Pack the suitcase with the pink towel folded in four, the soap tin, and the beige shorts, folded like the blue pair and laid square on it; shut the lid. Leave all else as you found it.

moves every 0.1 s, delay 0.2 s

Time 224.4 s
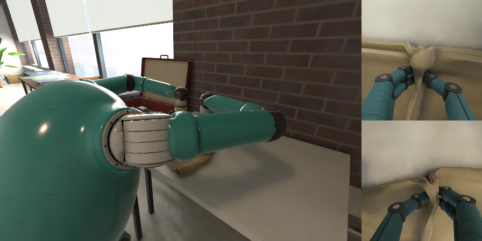C522 R529606428500600500430500429001t500507641i512525645m488526646e560546360 L500608459500600500570500572004t500505645i512484646m488485646e431539485

R502475501 L500476500501501500500
R502475501501500499500 L500476500
R502475502502500498500 L500475500501500499500
R502476502501500498500 L500475501502500498500
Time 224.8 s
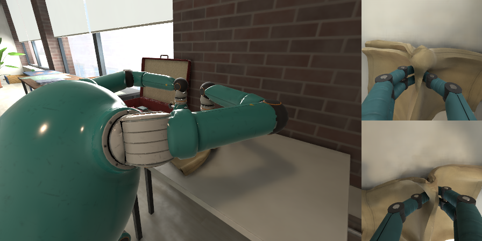C522 R530594428500600501430501429001t500507641i512525645m488526646e560541360 L500597459501600501570499571004t500505645i512484646m488485646e430534485

R502476503501500498500 L500475501502500498500
R503476503502500498500e499483499 L500476500502500499500
R503475502502500498500e499485499 L500476500502500499500
R503475502502500498500e498487501 L501476500502500498500
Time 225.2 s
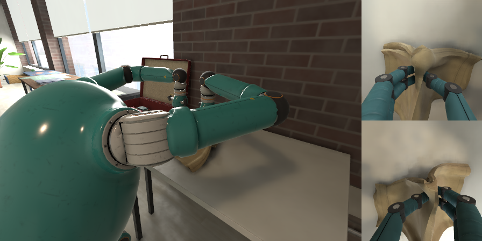C522 R531584430504600503430505429001t500507641i512525645m488526646e560535361 L500586459503600503570495571004t500505645i512484646m488485646e429528485

R502476502e498487501 L500476500502500498500
R502475502501500498500 L500475500502500498500
R502476502502500498500 L500475500
R501475502502500498500 L500475501502500498500
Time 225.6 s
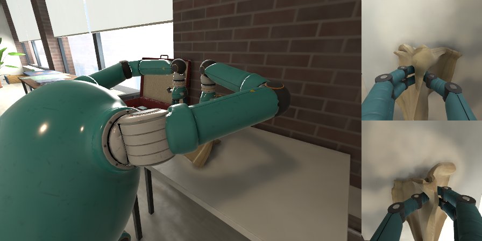C522 R532573430506600506430508429001t500507641i512525645m488526646e559529361 L501576460506600506570491571004t500505645i512484646m488485646e428523484

R501475501502500498500 L500476500502500498500
R501475501 L500475500502500499500e497483496
R502476501501500498500 L500475500502500499500e498485496
R501476501502500498500e496482498 L500475500502500498500e499487496
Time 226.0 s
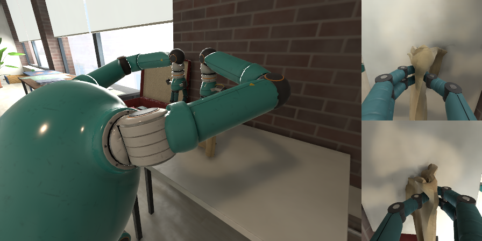C522 R533562431509599509430513430001t500507641i512525645m488526646e558523361 L501565460509599509570488571004t500505645i512484646m488485646e428517483

R501476501502500498500e495478496 L500476500501500498500
R501474500502500498500e495481497 L500475500502500498500
R501475500501500498500e495485499 L500475500502500498500
R501475501502500498500e494482498 L500474500502500498500
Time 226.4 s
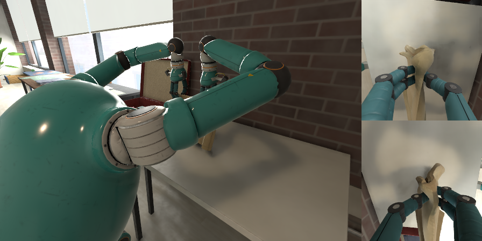C522 R533551432512599512431517430001t500507641i512525645m488526646e555515360 L501554460511599511569484570004t500505645i512484646m488485646e427512481

R501477500e494481496 L500477500
R501486500501500499500e496487496 L500486499501500499500
R501495500
R500500500
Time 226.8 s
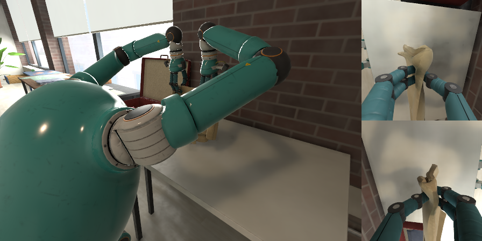C522 R533541432514598514431520430001t500507641i512525645m488526646e553508359 L501544460514598514569481570004t500505645i512484646m488485646e427507479

hold
hold
hold
hold
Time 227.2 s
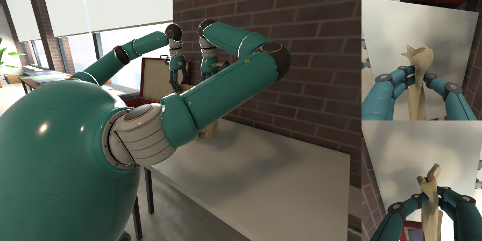C522 R534541432514598514431520430001t500507641i512525645m488526646e553508359 L501543460514598514569480570004t500505645i512484646m488485646e427507479

hold
hold
hold
hold
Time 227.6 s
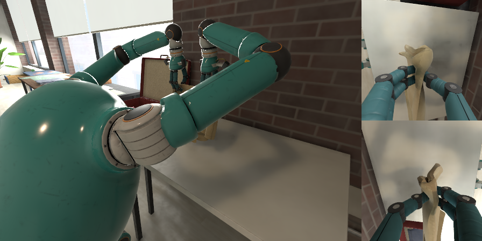C522 R534541432514598514431520430001t500507641i512525645m488526646e553508359 L501543460514598514569480570004t500505645i512484646m488485646e427507479

hold
hold
hold
hold
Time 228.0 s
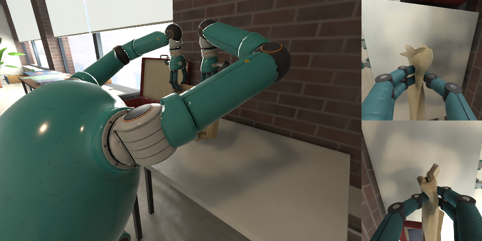C522 R534541432514598514431520430001t500507641i512525645m488526646e553508359 L501543460514598514569480570004t500505645i512484646m488485646e427507479

hold
hold
hold
hold
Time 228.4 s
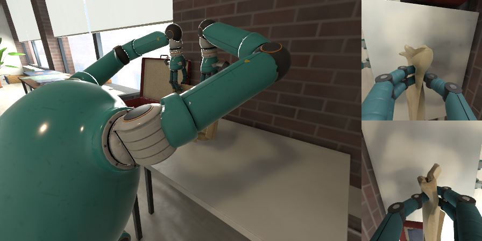C522 R534541432514598514431520430001t500507641i512525645m488526646e553508359 L501543460514598514569480570004t500505645i512484646m488485646e427508479

hold
hold
hold
B500501500
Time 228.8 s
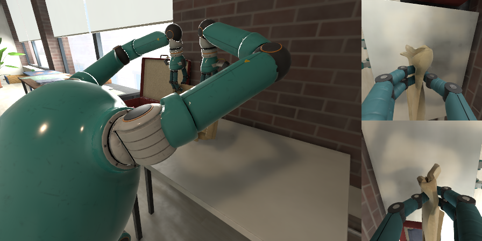C522 R534541432514598514431520430001t500507641i512525645m488526646e553508359 L501543460514598514569480570004t500505645i512484646m488485646e427508479

B500504500
B500507500
B500510500
B500512500
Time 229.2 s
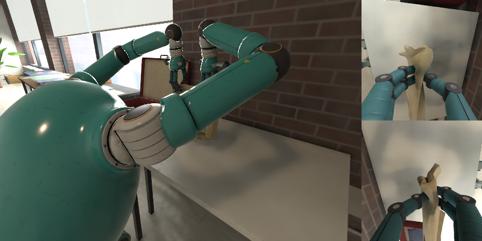C522 R533541432514598514431520430001t500507641i512525645m488526646e552508360 L501543460514598514569480570004t500505645i512484646m488485646e426507480

B500515499
B500518499
B500521499
B500523500
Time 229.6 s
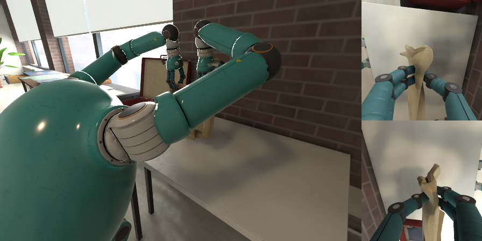C522 R529541436514598514431520431001t500507641i512525645m488526646e547508364 L497543464514598514569480570004t500505645i512484646m488485646e422507484

B500525500
B500527499
B500529499
B500531499
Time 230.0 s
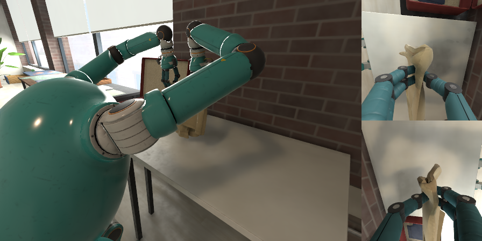C522 R521541443514598514431520431001t500507641i512525645m488526646e539508372 L489543472514598514569480570004t500505645i512484646m488485646e414507492

B500533499
B500535499
B499536499
B499537499
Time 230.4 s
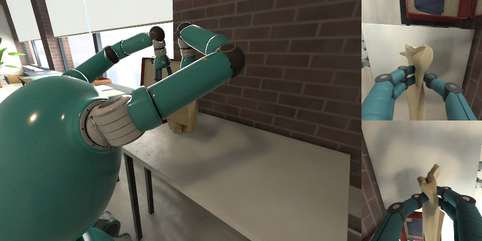C522 R511541452514598514431520431001t500507641i512525645m488526646e529508381 L479543481514598514569480569004t500505645i512484646m488485646e404507502

B500538499
B500539499
L500500501 B500539499
B500539499
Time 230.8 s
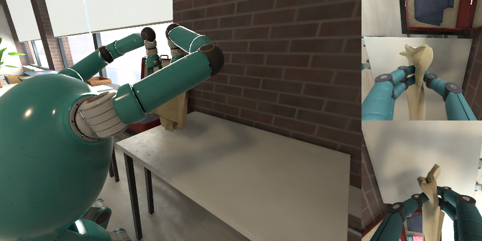C522 R499541463514598514430520431001t500507641i512525645m488526646e517508392 L467543492514598514570480569004t500505645i512484646m488485646e392507513

B500539499
B500539499
B500539499
B500538499
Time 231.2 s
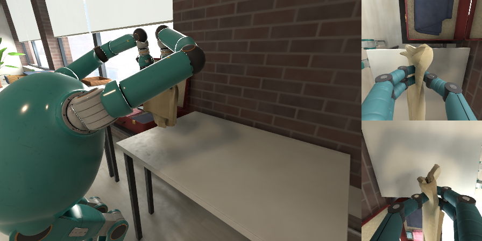C522 R487541475514598514430520431001t500507641i512525645m488526646e504508404 L455543504514598514570480569004t500505645i512484646m488485646e380508525

B500537499
B500536499
B500535499
B499534499
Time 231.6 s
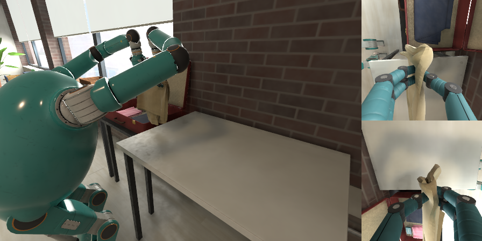C522 R475541486514598514430520431001t500507641i512525645m488526646e492508415 L444543515514598514570480569004t500505645i512484646m488485646e368508537

B499532500
B500530500
B500529499
B500527499
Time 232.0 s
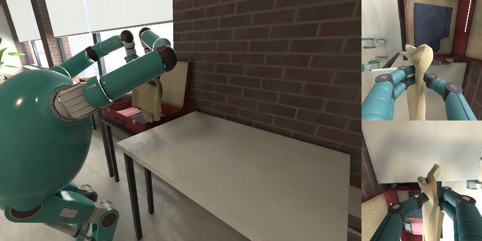C522 R465541496515598514430520432001t500507641i512525645m488526646e482508424 L433543525514598514570480569004t500505645i512484646m488485646e358508546

B500524499
B500521500
B500519500
B500516499
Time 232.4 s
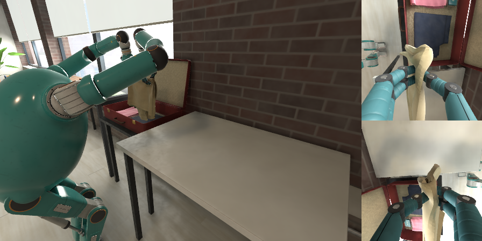C522 R457541504515598514430520432001t500507641i512525645m488526646e474508432 L425543533514598514570480568004t500505645i512484646m488485646e351508554

B500514499
B500511500
B500508500
B500505500
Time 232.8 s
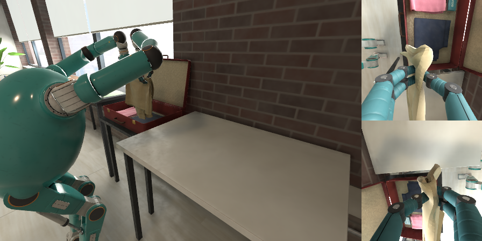C522 R452541508515598514430520432001t500507641i512525645m488526646e470508436 L420544537514598514570480568004t500505645i512484646m488485646e346508558

hold
B505504500
B514509500
B525517500
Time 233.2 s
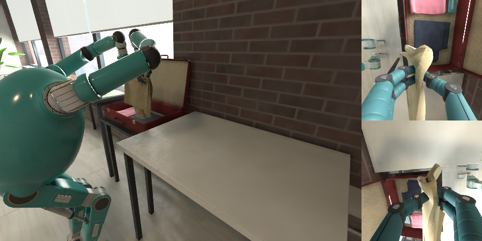C522 R451541510515598514430520432001t500507641i512525645m488526646e469508438 L419543539514598514570480568004t500505645i512484646m488485646e346508560

B535524500
B543529499
B548531499
B549532500
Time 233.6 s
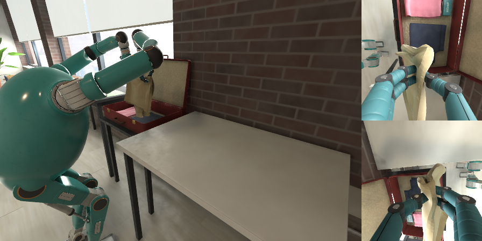C522 R453541524515598514430520432001t500507641i512525645m488526646e472508454 L422543553514598514570480568004t500505645i512484646m488485646e349508577

B547531500
B543528500
B536524500
B527518500
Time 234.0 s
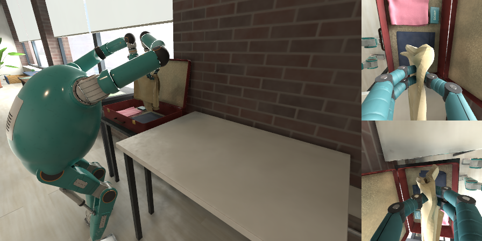C522 R459541549515598514429520432001t500507641i512525645m488526646e477508478 L427544578514598514570480568004t500505645i512484646m488485646e354508601

B516511500
hold
hold
hold
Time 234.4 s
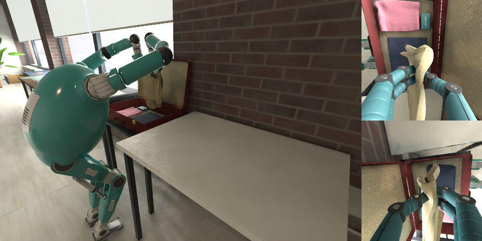C522 R461541562514598513429520432001t500507641i512525645m488526646e479508488 L430544591514598513570481568004t500505645i512484646m488485646e356508611

hold
hold
hold
hold
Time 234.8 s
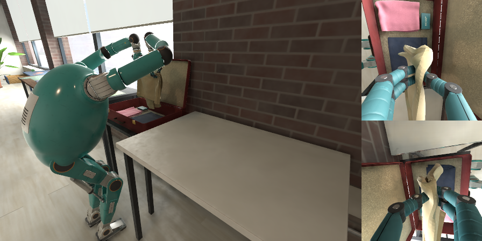C522 R461541560515598514430520432001t500507641i512525645m488526646e479508488 L429543589514598514570480568004t500505645i512484646m488485646e355508610

hold
L500500500
hold
hold
